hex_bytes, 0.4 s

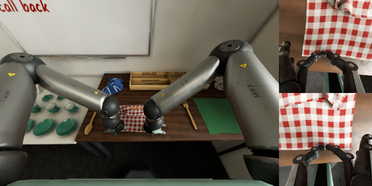R 70 590 245, 3 97 24, 100 -3 1, 2, tips 0 -12 144, 23 93 137, 0 7 145, -23 87 140. L -131 590 251, -3 97 24, 100 3 1, 1, tips 0 11 144, 23 -89 140, 0 -8 145, -23 -89 139. Base. Head 0 46. Camera 613, 0 72 69, 100 0 0

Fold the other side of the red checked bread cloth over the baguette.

83088E74A8065C37F4D748007EA80380080080080082280280085C7B883676E74C7FD5C380ED7E8008178028007AF7BB8007E08018007A97B1800800800800800
